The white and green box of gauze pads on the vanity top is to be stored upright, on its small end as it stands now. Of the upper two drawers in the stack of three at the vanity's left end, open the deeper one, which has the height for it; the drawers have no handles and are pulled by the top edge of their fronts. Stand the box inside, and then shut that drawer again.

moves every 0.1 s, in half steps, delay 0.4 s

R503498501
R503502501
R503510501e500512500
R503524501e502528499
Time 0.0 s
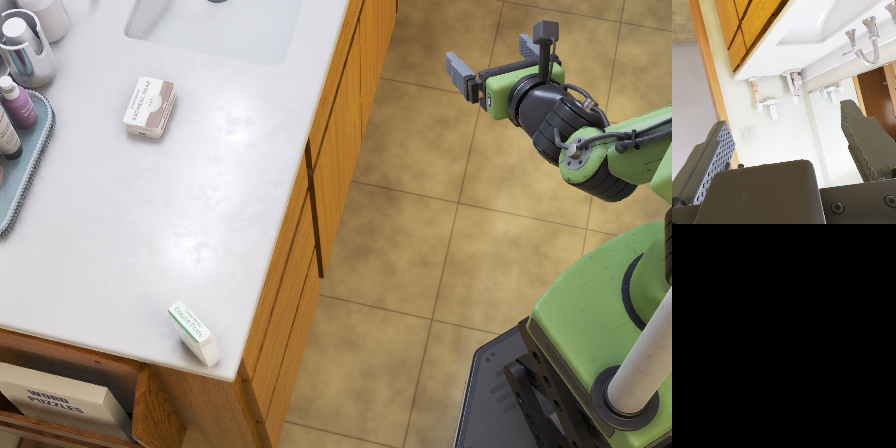C563 R539795460468547582406492468094e600728396

R503536501e503542501
R503546501e498546501
R502554499e491546501
R503550501e493544500
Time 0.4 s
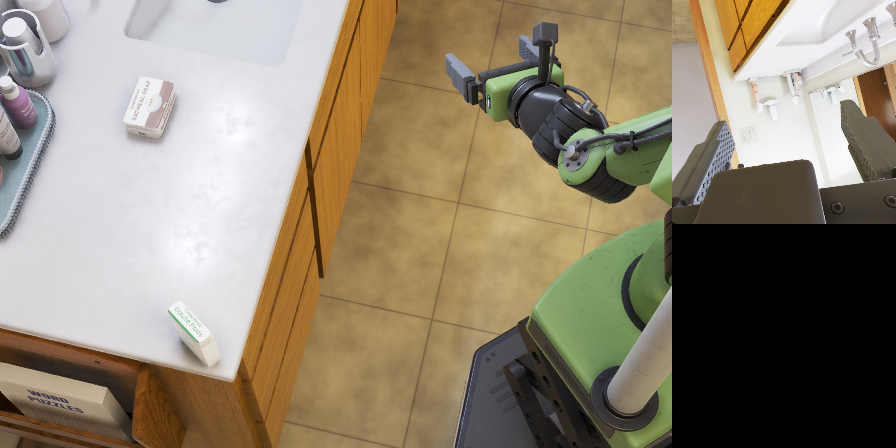C563 R539797460468547582406492468094e600729396

R503540501e500542500
R503538501e503542501
R503540501e502544499
R503540501e502544499
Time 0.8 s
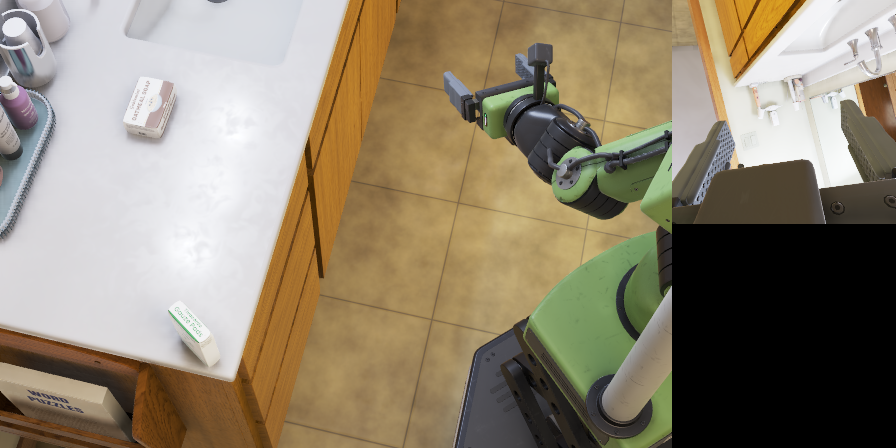C563 R539808460468547582406493468094e599738396

R503538501e503542501
R502538499e502542499
R502540499e500542500
R503540501e500542500
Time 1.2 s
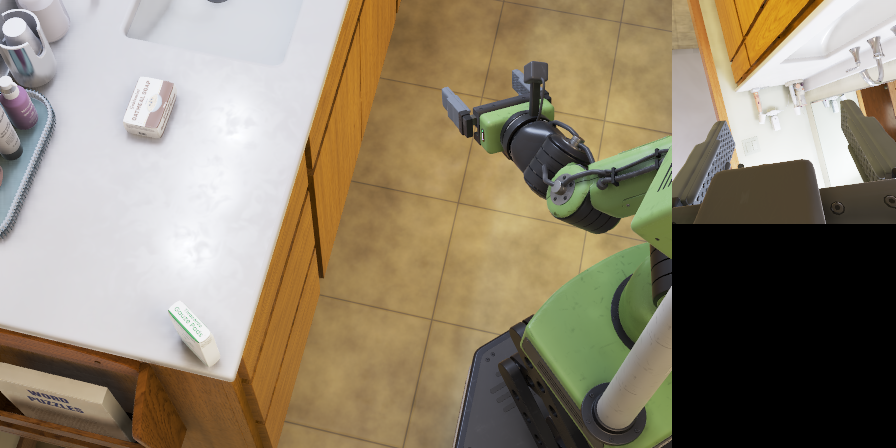C563 R539818460468547582406493468094e598750396

R503538501e502542499
R503536501e504542499
R503532501e507540500
R503524501e512538499
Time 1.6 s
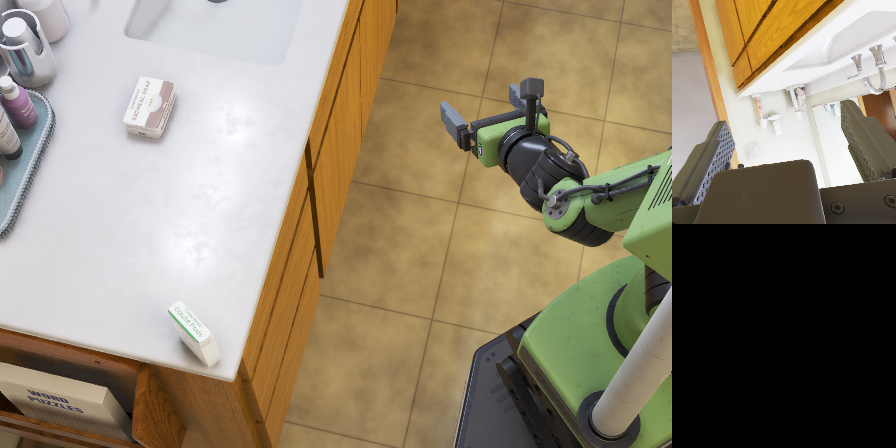C563 R539826460468547582406492468094e598757396

R502512499e509522499
hold
hold
R503500501
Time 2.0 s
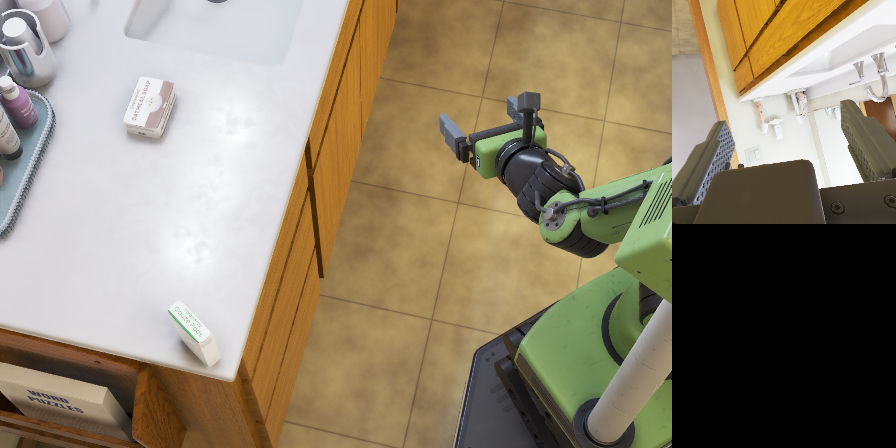C563 R539834460468547582406492468094e599765396

hold
hold
R494508499497500502500
R481520493492500506495
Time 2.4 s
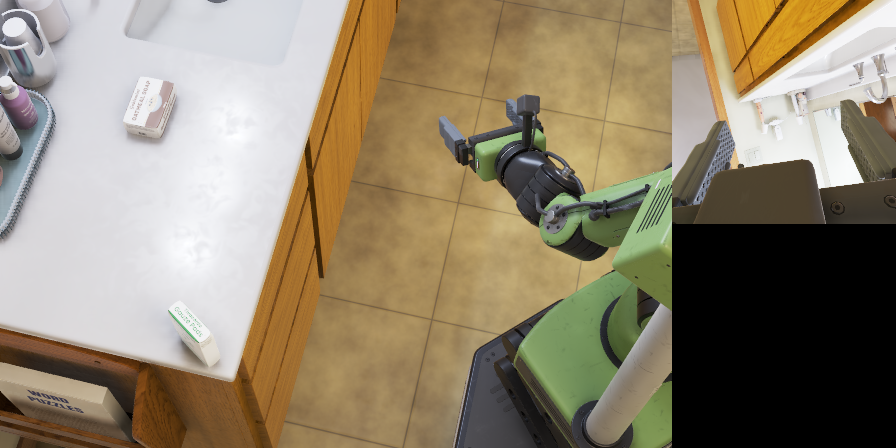C563 R539835460468547582406492468094e600768396

R462538487488500511500
R443556480481498515480
R428570476475498520500
R424574474473498521483
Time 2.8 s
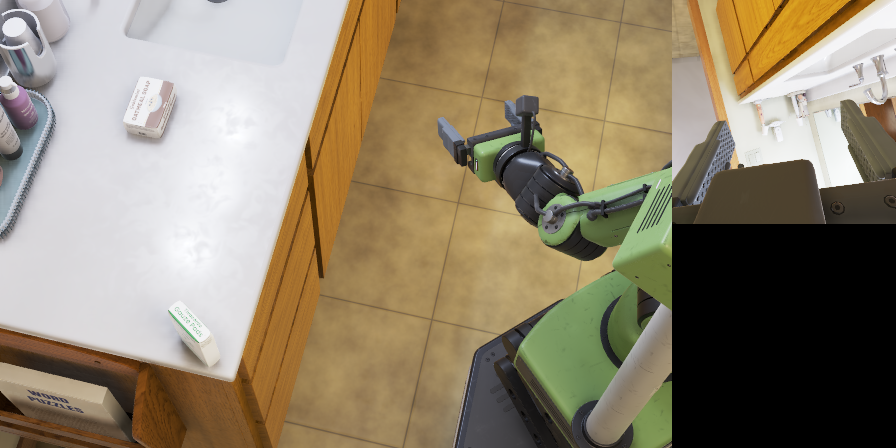C563 R538836460468548581406491468094e600768396

R421576471471498522500
R419576470471498522484
R421576471471498522500
R419576470470498520484
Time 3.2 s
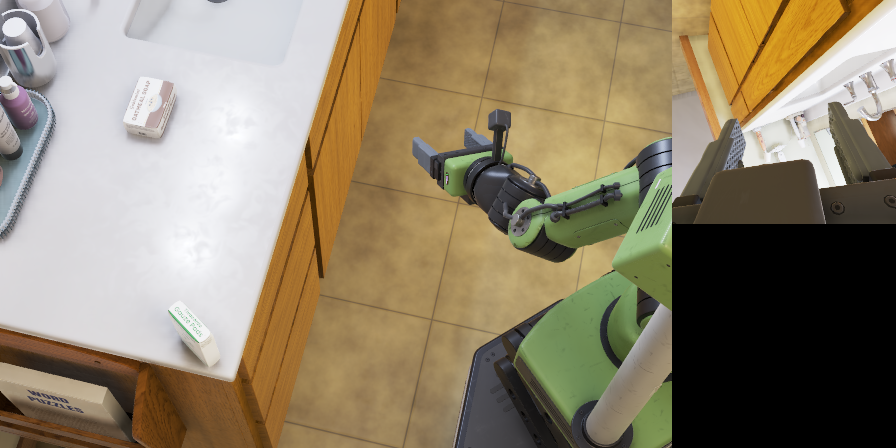C563 R525849456461555574408475470068e588770397

R419574470471498522500
R421574471471496522500
R422576470471496522500
R427580470471498522500
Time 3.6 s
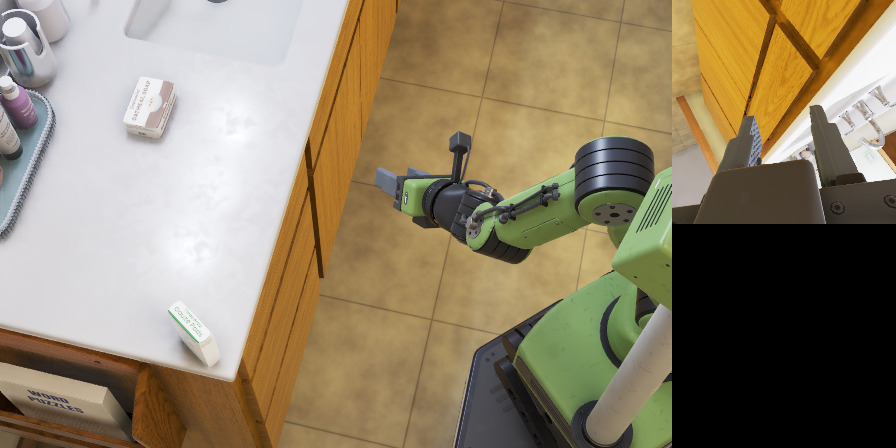C563 R507865450451562561413456476038e572776401

R431584469471498522500
R439588471470498523500
R448592472471496525500
R456594474472496523500
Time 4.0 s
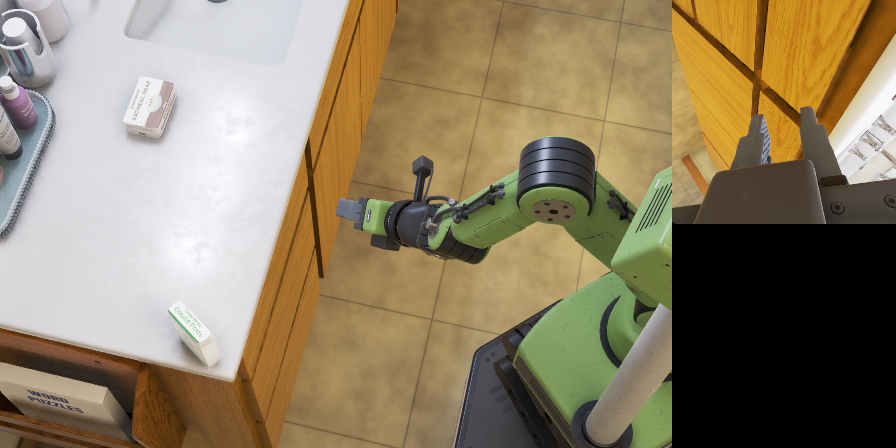C563 R490882444441565547422439486029e557786407

R461594474473498521500
R464588476475498520500
R472572480478498517500
R481550486485498513500
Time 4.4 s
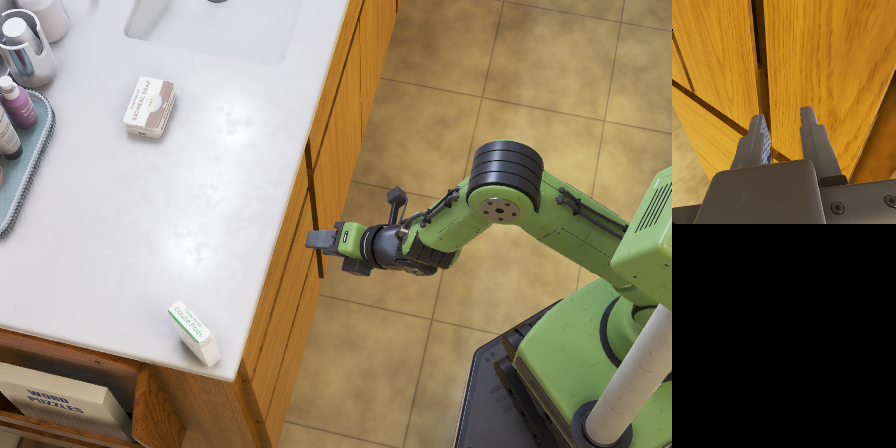C563 R476904438429563531434425501029e541807417

R492526491493498507500
hold
R502498499498500501500
hold
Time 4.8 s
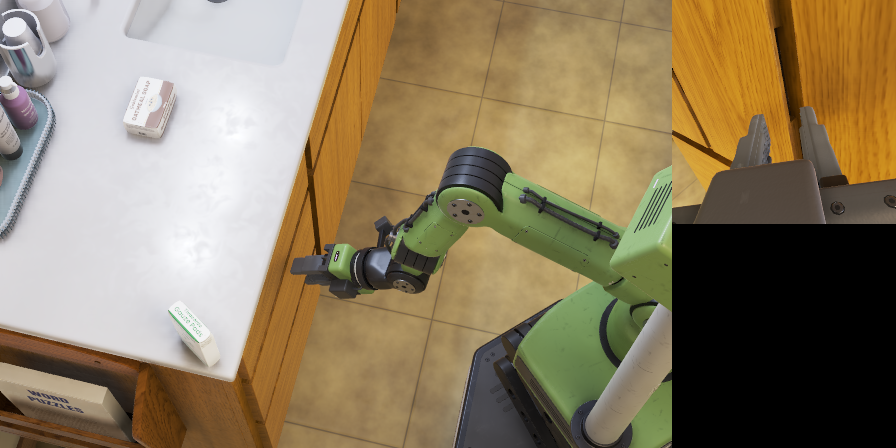C563 R470919435422559522443419513029e536821424

hold
hold
R502496499
R502494499
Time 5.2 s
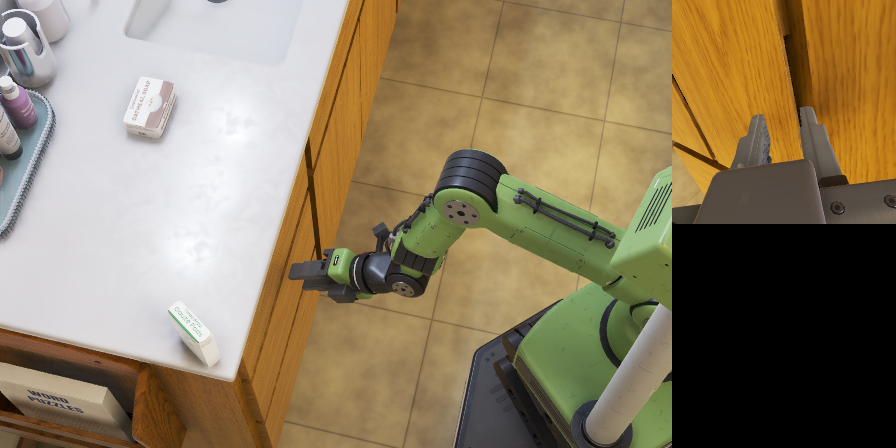C563 R469922434421557520444418514029e535826425

hold
hold
R500498500
R492504506
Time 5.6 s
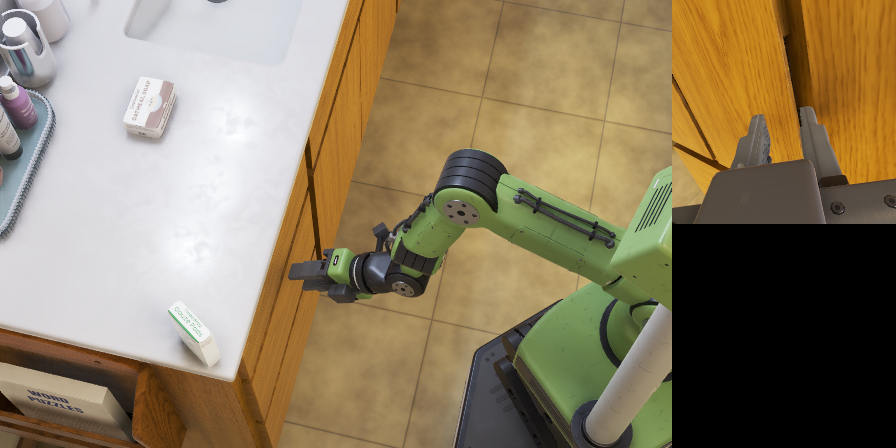C563 R469922434421557520444418514029e535826425

R482512509500498500500
R476518514
R472518516501498502500
R478514510
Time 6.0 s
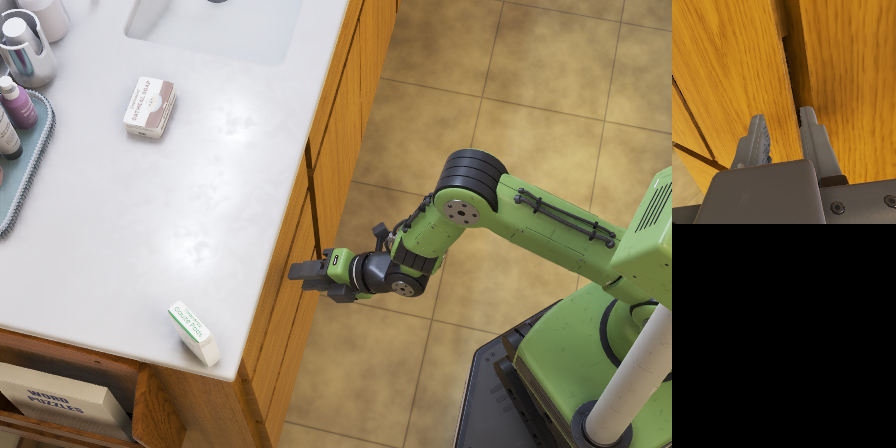C563 R469922434421557520444418514029e535825425

R484508506
R489504502
R494502502
hold
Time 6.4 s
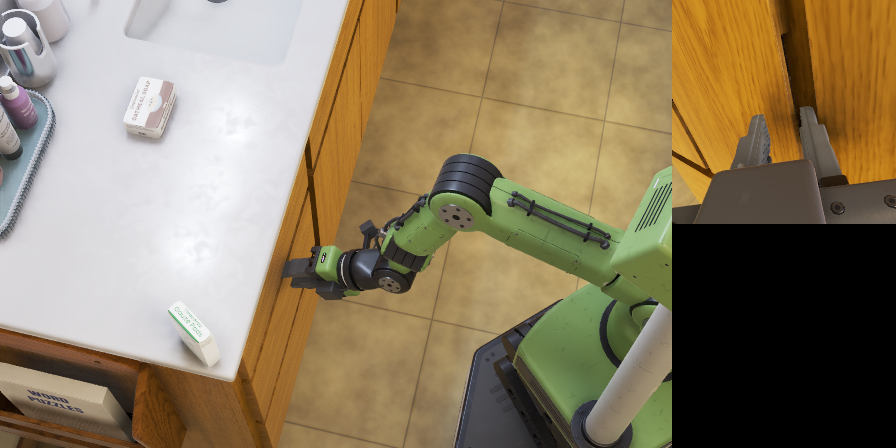C563 R463926437420557519445418513029e534831426

hold
R499506503
R504510502501500497500
R511516502
